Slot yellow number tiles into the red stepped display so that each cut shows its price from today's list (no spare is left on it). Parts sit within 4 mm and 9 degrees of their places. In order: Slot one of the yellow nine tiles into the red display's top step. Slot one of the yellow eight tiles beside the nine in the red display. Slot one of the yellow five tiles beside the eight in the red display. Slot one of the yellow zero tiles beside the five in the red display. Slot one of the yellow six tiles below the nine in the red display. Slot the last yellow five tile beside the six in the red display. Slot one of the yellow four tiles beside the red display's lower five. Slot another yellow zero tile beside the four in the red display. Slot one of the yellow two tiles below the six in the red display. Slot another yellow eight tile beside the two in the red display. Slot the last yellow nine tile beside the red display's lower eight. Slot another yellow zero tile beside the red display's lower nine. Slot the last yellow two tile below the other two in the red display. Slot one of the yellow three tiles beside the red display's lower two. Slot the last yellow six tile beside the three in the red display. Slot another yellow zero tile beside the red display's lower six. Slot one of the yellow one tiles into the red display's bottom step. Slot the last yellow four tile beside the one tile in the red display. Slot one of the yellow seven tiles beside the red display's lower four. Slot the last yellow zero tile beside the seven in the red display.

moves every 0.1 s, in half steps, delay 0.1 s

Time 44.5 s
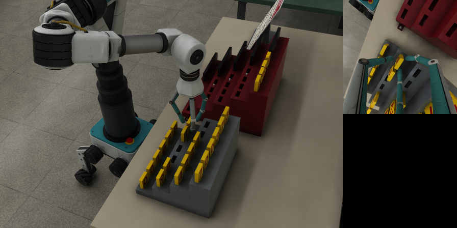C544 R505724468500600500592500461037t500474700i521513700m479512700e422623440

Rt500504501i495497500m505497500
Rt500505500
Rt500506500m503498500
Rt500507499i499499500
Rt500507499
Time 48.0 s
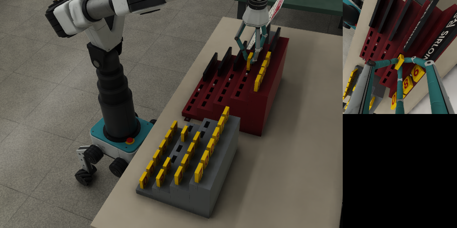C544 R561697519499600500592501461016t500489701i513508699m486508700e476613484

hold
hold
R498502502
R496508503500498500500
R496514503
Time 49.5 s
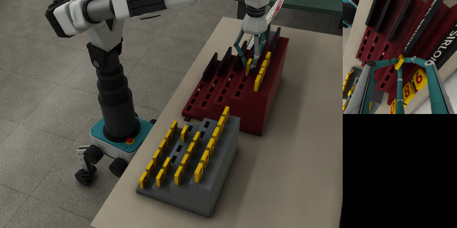C544 R561703519500600500592500462015t500489701i513508699m486508700e477616483

Rt500502499i500499500m500499500
R498502502t500501500i500499500m500499500
R498500502t500499500i501500500m499500500
R498494502i501500500m498500500
R498476502t500499500i502501500m498501500e501490508
R498456502t500498500i503501500m497501500
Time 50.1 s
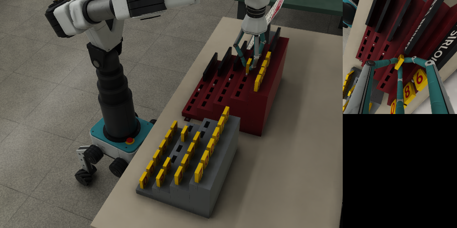C544 R560703519500600500592500461018t500487701i514509699m486509700e477616483

R494430499t500493499i505502500m495502500
R484414493t500488499i509505500m491505500
R458414473t500490499i508504500e459458475
R432430454i504502500m497502500e436454451
R408460434i499499500m501499500
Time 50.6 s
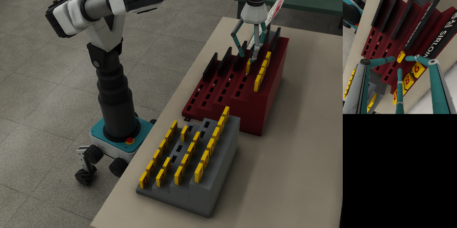C544 R558691518500600500592500461040t500475700i523514700m477514700e473610482

R396490424
R392518420
R392536422e409506413
R395544426e408512420
R395548426e407514426
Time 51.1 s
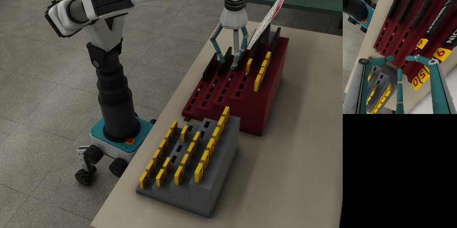C544 R539689502501600500592499462039t500473700i523513700m477513700e455606465

R395550426
R395550426
R395550426
R395550426e395536440
R397554426e394538446
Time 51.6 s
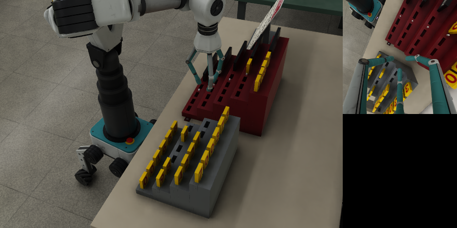C544 R518699487501600500592499462039t500473700i522513700m477513700e435610450

R399558427498502502500
R404566430
R408576434
R416588442
R426598451500500500500
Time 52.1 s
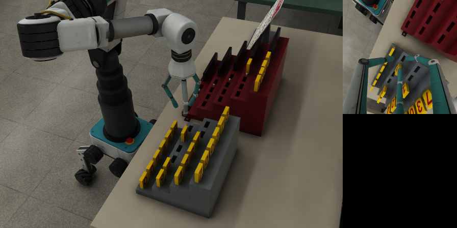C544 R498712471500600500592500461039t500473700i522513700m477513700e414619440

R444598464e442580472
R463592474
R479574488
R489554496
R494530501
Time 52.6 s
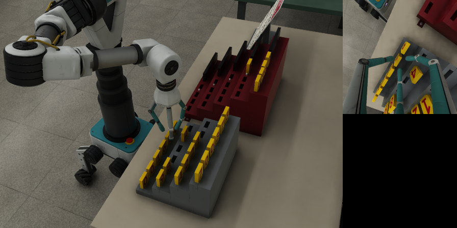C544 R487731464500600501592500461039t500473700i522513700m477513700e404632435

R498514502
hold
hold
hold
hold
Rt500503501i495497500m505497500
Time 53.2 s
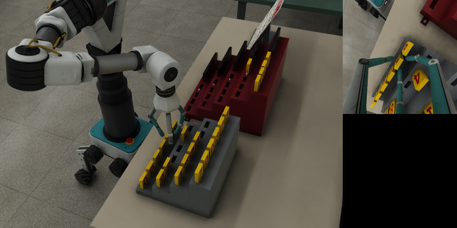C544 R487735463500600500592500461039t500473700i522513700m477513700e404634435

hold
Rt500504501i495497500m505497500
Rt500505500i495497500m505497500
Rt500506500
Rt500506500
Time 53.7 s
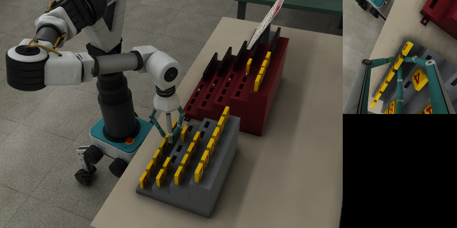C544 R487735463500600500592500461024t500480701i515509700m485509700e404634435

Rt500506500
Rt500507499
Rt500507499
Rt500508498
Rt500509497i499498500m501498499
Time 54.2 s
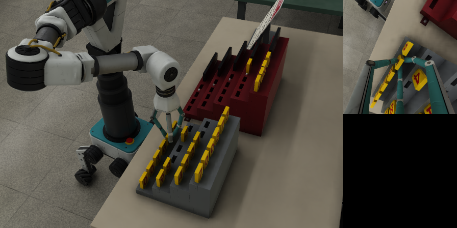C544 R487735463500600500592500461017t500488701i514509700m486509700e404634435

Rt500510496i499496499m501496498
Ri498494499m502494498
Ri498491498m502492498
R498490502t500508498i497490498m502491499
R498478502
